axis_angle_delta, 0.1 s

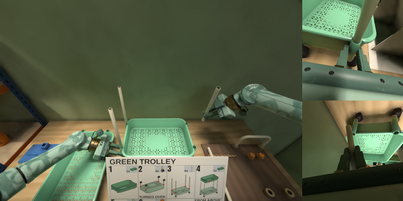R 560 -287 1031, 27 54 -80, -95 4 -30, 14. L 438 155 884, 0 -90 -44, -100 -1 0, 21. Base. Head 0 38. Camera 130 0 1458, 79 0 -61, 0 -100 0

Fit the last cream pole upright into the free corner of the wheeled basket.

right position: 2.2 3.3 -0.7; rotation: 0.49 0.69 -0.53 13.1; gripper: 0.0
left position: 0.0 0.0 0.0; rotation: 0.56 0.75 0.35 0.1; gripper: 0.0
base: 0.0 0.0 0.0
